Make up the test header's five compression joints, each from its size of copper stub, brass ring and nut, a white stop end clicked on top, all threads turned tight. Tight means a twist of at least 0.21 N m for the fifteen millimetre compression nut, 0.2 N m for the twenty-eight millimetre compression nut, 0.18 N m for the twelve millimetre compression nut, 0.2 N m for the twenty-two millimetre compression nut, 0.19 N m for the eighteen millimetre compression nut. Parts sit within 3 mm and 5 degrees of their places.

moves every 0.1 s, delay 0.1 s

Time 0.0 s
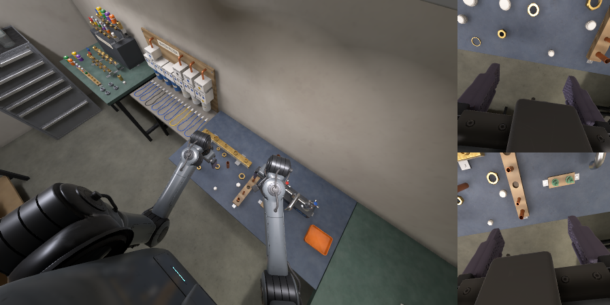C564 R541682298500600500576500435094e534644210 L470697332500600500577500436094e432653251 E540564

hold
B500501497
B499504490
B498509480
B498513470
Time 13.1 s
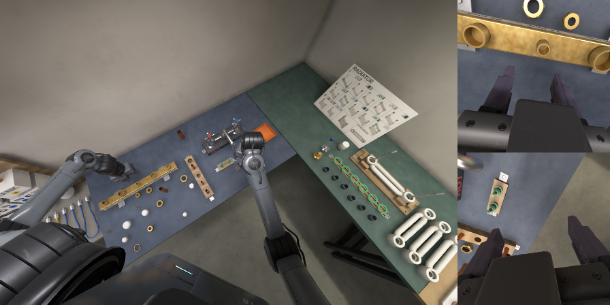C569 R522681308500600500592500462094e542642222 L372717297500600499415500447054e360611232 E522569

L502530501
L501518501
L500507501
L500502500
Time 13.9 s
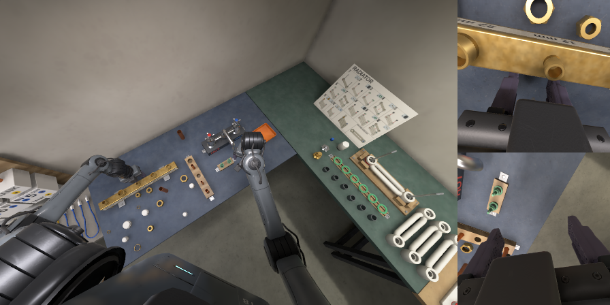C569 R522681308500600500592500462094e542642222 L373729298500600500415500447042e366619235 E522569

L500500500500500500460
L500500500500500500460
hold
L500500500500500500469
hold
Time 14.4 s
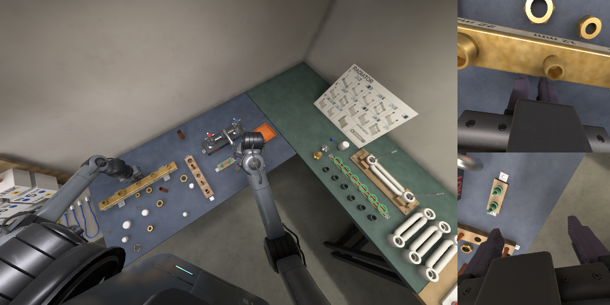C569 R522681308500600500592500462094e542642222 L373729298500600500415500447010e366619235 E522569

hold
hold
hold
L500504500
L500509500
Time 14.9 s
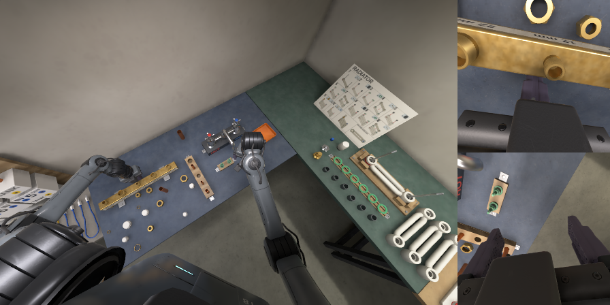C569 R522681308500600500592500462094e542642222 L373729298500600500415500447000e366619235 E522569

L500511500
L500510500
L500509500
L500507500
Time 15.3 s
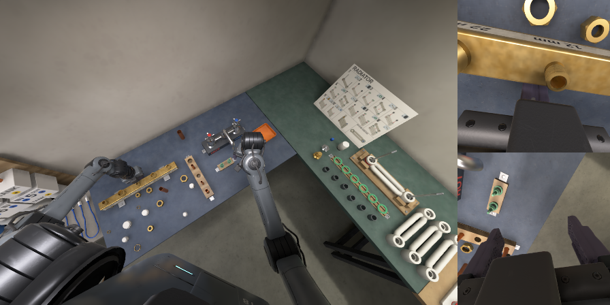C569 R522681308500600500592500462094e542642222 L373733298500600500415500447000e367621237 E522569

L500504500
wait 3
L500502500
L500501500
hold
hold
L500502500
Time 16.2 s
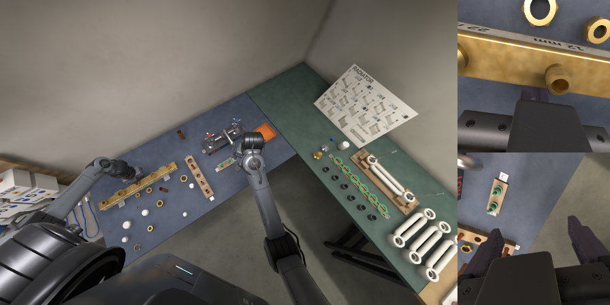C569 R522681308500600500592500462094e542642222 L373734298500600500415500447000e368622237 E522569

hold
L499502502
L498502503
L498501504
L498501503
L498501503
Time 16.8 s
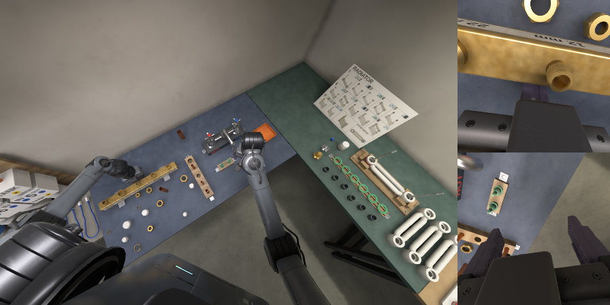C569 R522681308500600500592500462094e542642222 L372734299500600500415500447000e368622238 E522569

L498502503
hold
hold
hold
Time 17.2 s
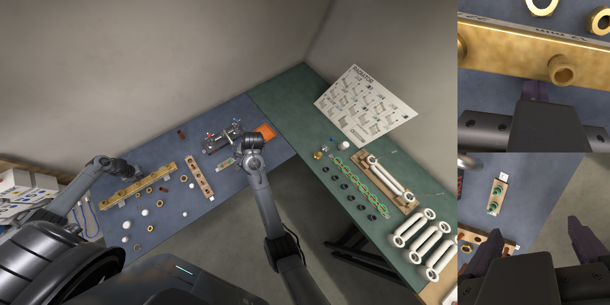C569 R522681308500600500592500462094e542642222 L372734300500600500415500447000e368622239 E522569

L501494499501500500540
L501486498501500500540
L501484496500500500540
L502488496500500500540
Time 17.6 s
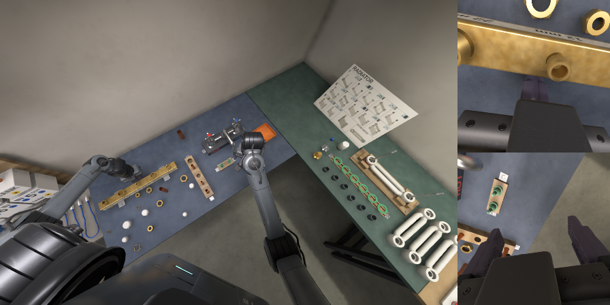C569 R522681308500600500592500462094e542642222 L372730299500600500415500447000e367620237 E522569

L503494497500500500540
L501498498500500500532
hold
hold
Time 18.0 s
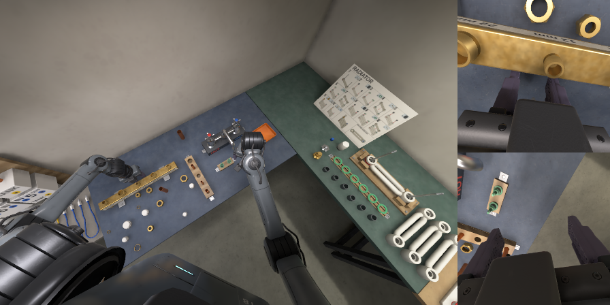C569 R522681308500600500592500462094e542642222 L373728298500600500415500447042e365618235 E522569

hold
hold
L501505500500500500460
L501509500500500500460
L501511501500500500460
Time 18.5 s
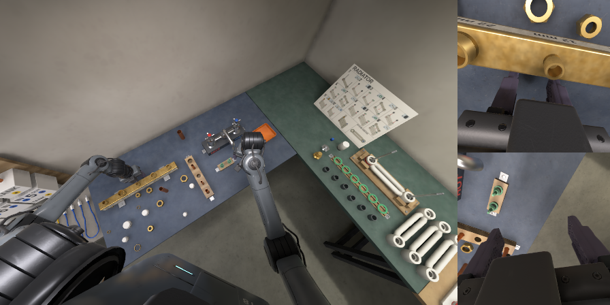C569 R522681308500600500592500462094e542642222 L373729298500600500415500447042e365618236 E522569

L500510501
L500508500500500500461
L500507500
L500504500
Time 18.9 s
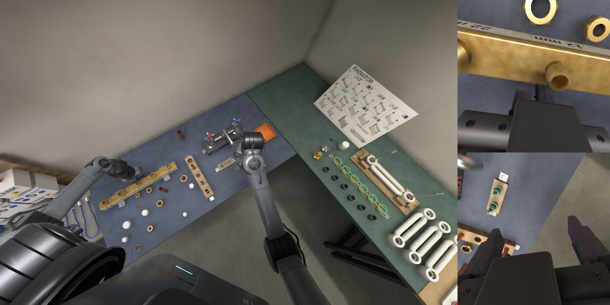C569 R522681308500600500592500462094e542642222 L373733298500600500415500447003e367621237 E522569

hold
hold
hold
hold
L500501500
L500502500
L500502500
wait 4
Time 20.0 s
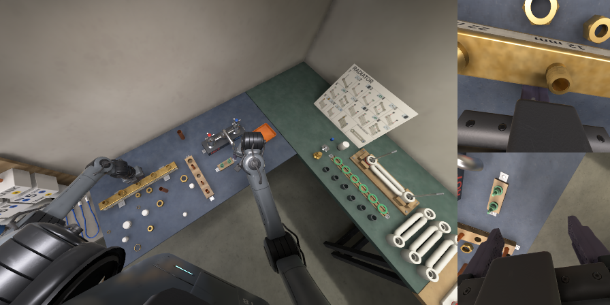C569 R522681308500600500592500462094e542642222 L373734298500600500415500447000e368621237 E522569

L499502502
L498502503
L497502504
L497501504
L498501504
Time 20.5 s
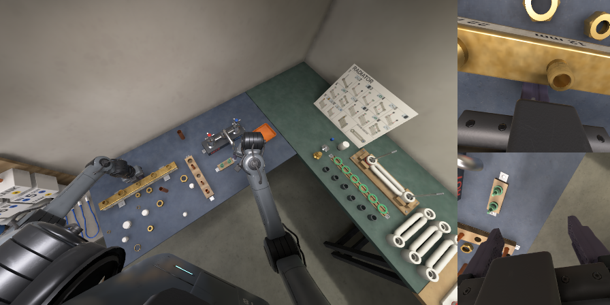C569 R522681308500600500592500462094e542642222 L372734299500600500415500447000e368621238 E522569

L498502504
L497502504
L497501504
L497501504
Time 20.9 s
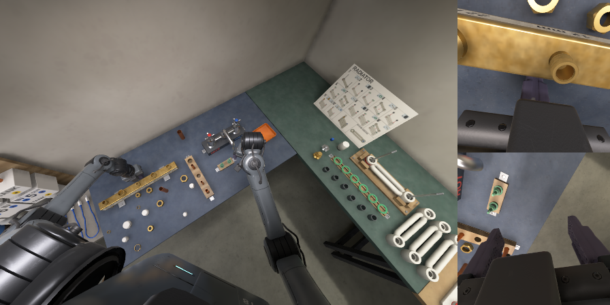C569 R522681308500600500592500462094e542642222 L371734301500600500415500447000e368621240 E522569

L498501503
L499501502
hold
hold
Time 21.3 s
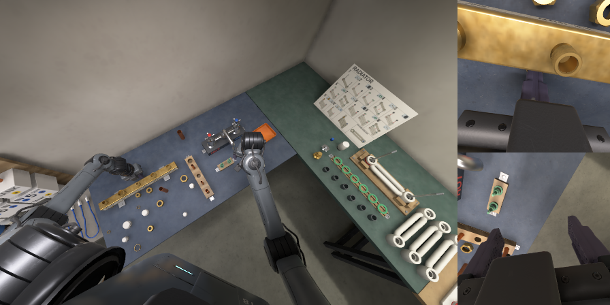C569 R522681308500600500592500462094e542642222 L370734302500600500415500447000e368621241 E522569

L500491500
L500479500500500500526
L499466500
L501459500
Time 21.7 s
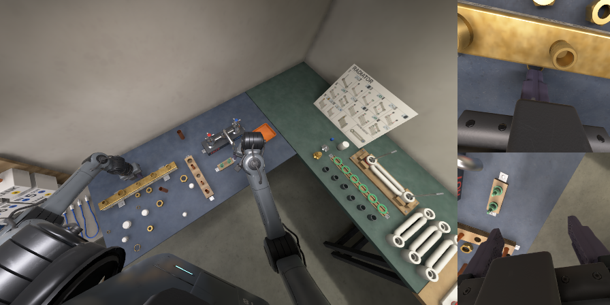C569 R522681308500600500592500462094e542642222 L370730302500600500415500447000e366619240 E522569

L504461500499500500500e488484494
L509468499498500499500
L516482498496500498500
L522493497495500497500
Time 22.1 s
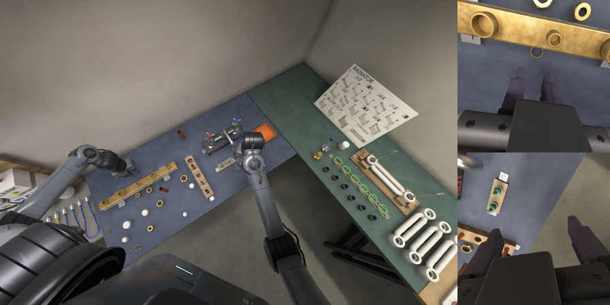C569 R522681308500600500592500462094e542642222 L372713302500600499415500447026e361612237 E522569

L529499497494500496500e503500517
L535501496493500495500e501496524
L539500496492500495500e503496528
L542500495491500494500e506499528
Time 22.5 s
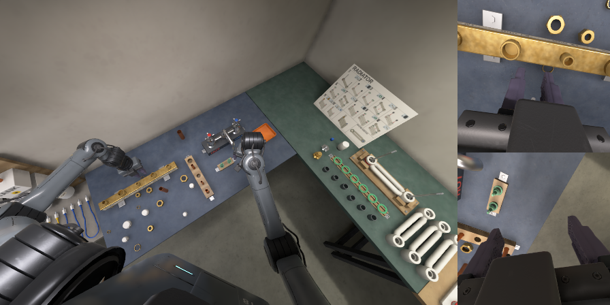C569 R522681308500600500592500462094e542643222 L384712301506599490415500447026e361611244 E522569

L546500495490500493500e510501530
L549501494490500493500e513504530
L550500494490500493500e516506529
L551500493489500493500e519508529
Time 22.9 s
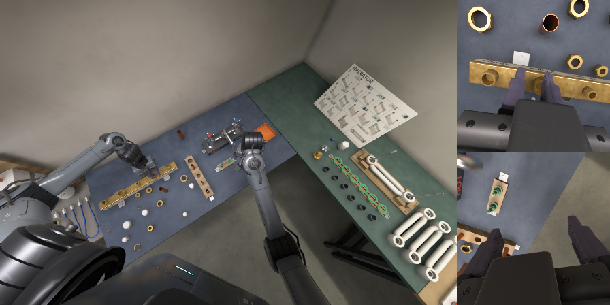C569 R522681308500600500592500462094e542642222 L405712298515596477415500447026e365612257 E522569

L551499494489500493500e522509529
L552499494489500493500e524509528
L551500494490500493500e525508527
L549500494490500494500e526507526
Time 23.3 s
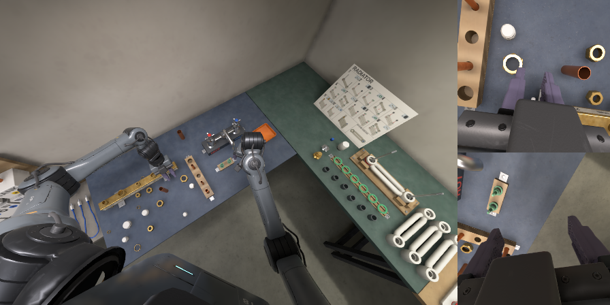C569 R522681308500600500592500462094e542642222 L427712295524589461415500447026e375615270 E522569

L546499495490500494500e527506524
L543499496491500494500e527505521
L539499495492500495500e526504519
L535499496493500495500e524502517
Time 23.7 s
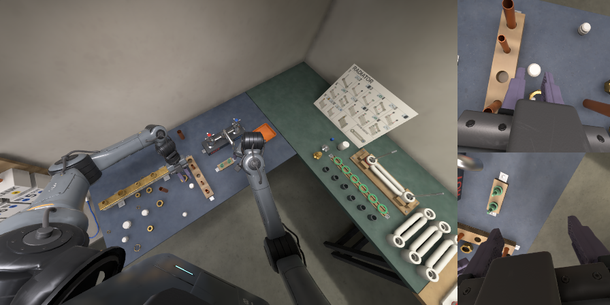C569 R522681308500600500592500462094e542642222 L448711293532580449415500447026e387618280 E522569

L529499497494500496500e521501515
L523499497495500497500e517500512
L516500498497500498500e511500508
R500500500 L510500499498500499500e507499505
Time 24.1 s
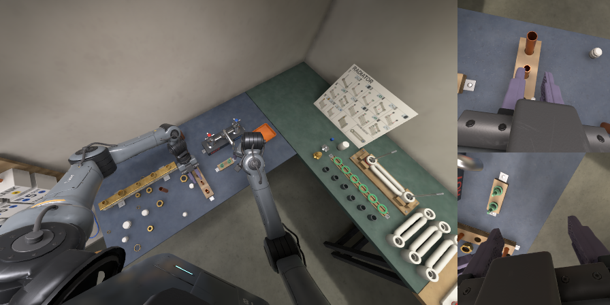C569 R522681308500600500592500462094e542642222 L461711291537572441415500447026e396619287 E522569

L504500500499500499500
L501500500
hold
hold
